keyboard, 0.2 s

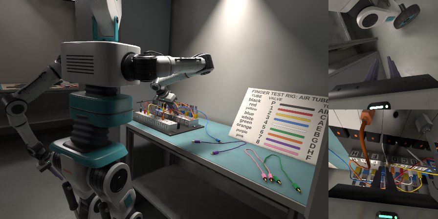R 96 282 1223, 52 72 46, -66 0 75, 12. L -587 694 1090, 42 85 32, -71 52 -47, 30. Base. Camera 1207, 1 21 98, 100 -5 0

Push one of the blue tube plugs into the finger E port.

R> r2 x12
